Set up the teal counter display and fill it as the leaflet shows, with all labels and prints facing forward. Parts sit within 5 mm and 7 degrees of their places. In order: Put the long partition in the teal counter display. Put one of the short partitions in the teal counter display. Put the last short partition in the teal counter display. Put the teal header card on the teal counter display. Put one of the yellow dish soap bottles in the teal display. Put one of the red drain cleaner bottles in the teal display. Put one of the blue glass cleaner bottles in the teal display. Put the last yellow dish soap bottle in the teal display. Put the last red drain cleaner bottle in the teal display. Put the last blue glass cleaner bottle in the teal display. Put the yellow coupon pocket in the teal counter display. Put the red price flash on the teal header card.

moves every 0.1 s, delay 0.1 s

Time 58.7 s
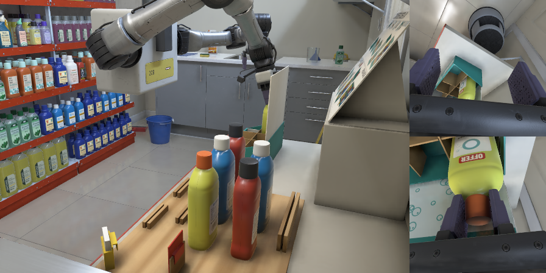C519 R560573554527596489539500592031e506481507 L554554622500600500600500505094e536527699

hold
hold
R500498500
R500488500
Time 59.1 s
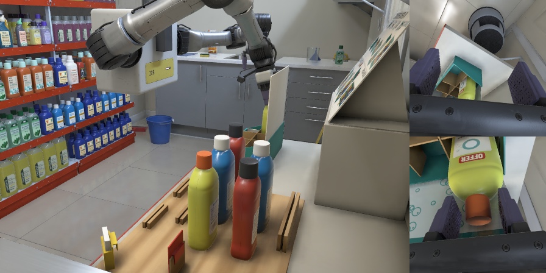C519 R560573554527596489539500592052e506481507 L554554622500600500600500505094e536527699

R499477499500500500508
R495470492
R490469483e481480482
R482480467e477481472
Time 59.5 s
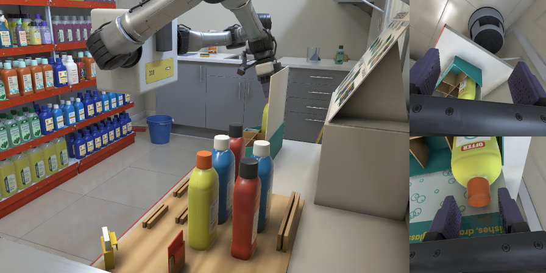C519 R558563552528595489539499592059e500474502 L554554622500600500600500505094e536527699

R474492454e474485462
R472498447500499501500e472493452
R473499445e471504444
R476500444e470516438
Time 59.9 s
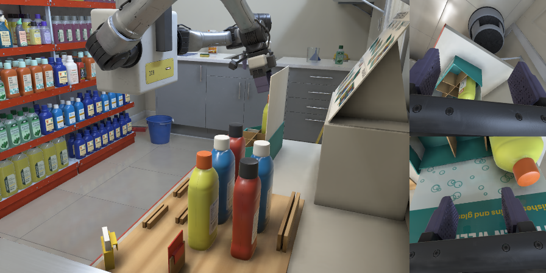C519 R548559532527596489538500592060e488471481 L554554622500600500600500505094e536527699

R477501444e467525436
R478501444e462526441
R479500444e458526447
R479500444e454527452
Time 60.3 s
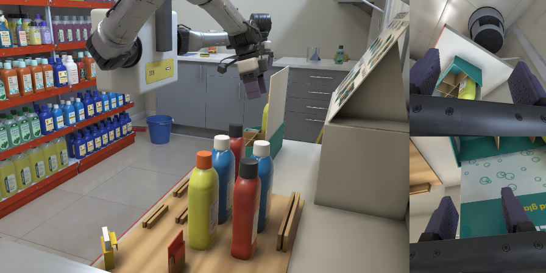C519 R538559507527596489538499593060e472482455 L554554622500600500600500505094e536527699

R479500444e452533456
R478501443
R478501444499499500500e449530470
R480500445e450531475
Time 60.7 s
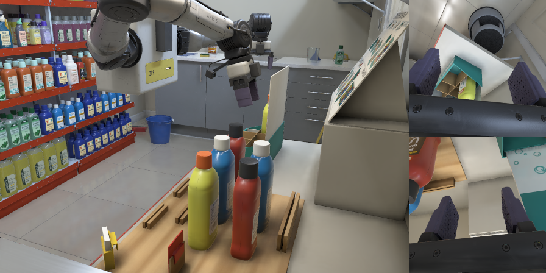C519 R528559483527596489538500593060e450495439 L554554622500600500600500505094e536527699

R481500448e454526482
R485500460e466516490
R490500473e478509495
R495500487
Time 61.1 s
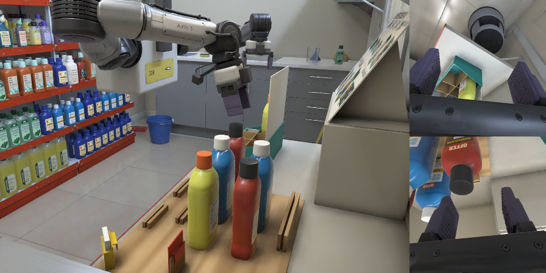C519 R521559463527596489537500593060e434504433 L554554622500600500600500505094e536527699

R499500496
hold
hold
R500508501
